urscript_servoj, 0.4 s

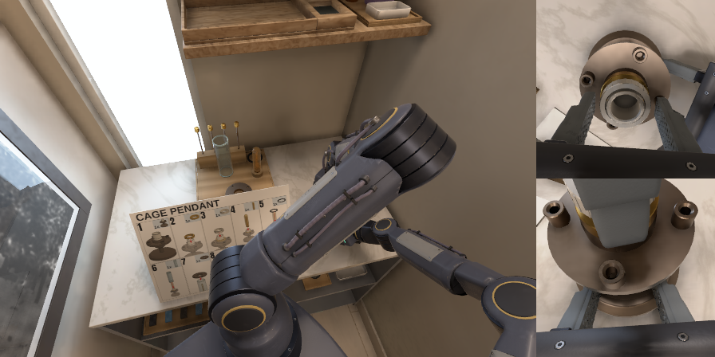R joints -18 90 24 65 4 21 -82, 451 286 767, -8 71 -70, 99 12 0, 50. L joints -26 54 -63 103 41 44 144, 447 322 862, 0 0 -100, 25 -97 0, 58. Torso joints 532. Base. Head 54 50. Camera 17 62 1541, 38 52 -77, 81 -59 0
servoj([-0.3174, 1.5757, 0.4181, 1.1390, 0.0700, 0.3727, -1.4321]) # right
rq_move(139) # right
servoj([-0.4549, 0.9456, -1.0995, 1.8004, 0.7236, 0.7734, 2.5173]) # left
rq_move(120) # left
set_torso([0.532])
set_base([0.000, 0.000, 0.0000])
set_head([0.9401, 0.8721])

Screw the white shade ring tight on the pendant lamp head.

servoj([-0.3236, 1.5879, 0.4077, 1.1265, 0.0683, 0.3733, -1.4277]) # right
servoj([-0.4580, 0.9454, -1.1014, 1.8002, 0.7207, 0.7680, 2.5133]) # left
rq_move(134) # left
set_base([0.000, 0.000, -0.0003])
set_head([0.9373, 0.8719])
